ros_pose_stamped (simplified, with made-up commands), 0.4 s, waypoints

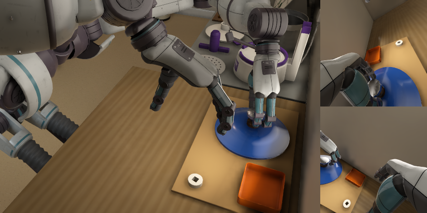R 658 -238 268, 0 0 -100, 100 0 0, 119, tips 21 -14 152, 30 130 154, 6 130 155. L 782 36 87, 2 1 -100, -39 92 0, 55, tips 21 -20 153, 30 -96 155, 6 -96 154. Base. Camera 786 -699 676, -29 71 -64, 93 38 -1
right_pose: {position: {x: 0.6578, y: -0.2377, z: 0.2677}, orientation: {x: 0.707, y: 0.707, z: 0.000, w: 0.000}}
right_gripper: {position: 0.1190}
right_thumb: {thumb_x: 0.0213, thumb_y: -0.0136, thumb_z: 0.1519}
right_index: {index_x: 0.0299, index_y: 0.1296, index_z: 0.1536}
right_middle: {middle_x: 0.0058, middle_y: 0.1303, middle_z: 0.1545}
left_pose: {position: {x: 0.7816, y: 0.0357, z: 0.0872}, orientation: {x: -0.198, y: 0.980, z: 0.002, w: 0.010}}
left_gripper: {position: 0.0555}
left_thumb: {thumb_x: 0.0214, thumb_y: -0.0198, thumb_z: 0.1530}
left_index: {index_x: 0.0302, index_y: -0.0955, index_z: 0.1547}
left_middle: {middle_x: 0.0061, middle_y: -0.0959, middle_z: 0.1545}
base: {forward: 0.0000, left: 0.0000, turn_left: 0.000}

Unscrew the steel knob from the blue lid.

right_pose: {position: {x: 0.6577, y: -0.2381, z: 0.2679}, orientation: {x: 0.707, y: 0.707, z: 0.000, w: 0.000}}
right_thumb: {thumb_x: 0.0212, thumb_y: -0.0135, thumb_z: 0.1519}
left_pose: {position: {x: 0.7821, y: 0.0370, z: 0.0867}, orientation: {x: 0.141, y: 0.990, z: 0.003, w: 0.003}}
left_gripper: {position: 0.0558}
left_thumb: {thumb_x: 0.0215, thumb_y: -0.0198, thumb_z: 0.1531}
left_middle: {middle_x: 0.0061, middle_y: -0.0957, middle_z: 0.1544}
